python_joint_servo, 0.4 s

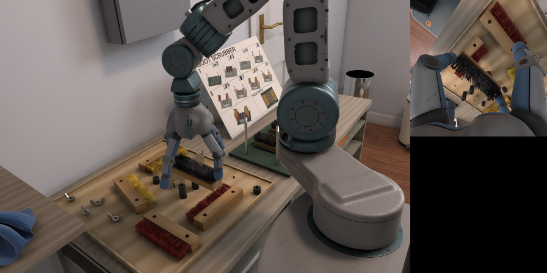R joints 35 -56 -3 137 0 46 24, 433 -4 142, 0 0 -100, 100 -5 0, 128, tips 0 -73 157, 99 0 155, 0 75 158, -100 0 155. Torso joints 579. Base. Camera -45 499 584, 58 -67 -47, -78 -62 -8
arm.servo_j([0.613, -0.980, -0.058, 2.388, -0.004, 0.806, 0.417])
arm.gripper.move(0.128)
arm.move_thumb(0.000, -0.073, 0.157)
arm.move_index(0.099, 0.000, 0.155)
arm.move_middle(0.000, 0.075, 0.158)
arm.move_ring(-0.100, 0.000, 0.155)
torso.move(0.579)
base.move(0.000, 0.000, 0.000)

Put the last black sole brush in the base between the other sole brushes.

arm.servo_j([0.833, -0.912, -0.119, 2.346, 0.003, 0.913, 0.127])
arm.gripper.move(0.114)
arm.move_thumb(0.000, -0.059, 0.158)
arm.move_index(0.097, 0.000, 0.156)
arm.move_middle(0.000, 0.052, 0.159)
arm.move_ring(-0.098, 0.000, 0.156)
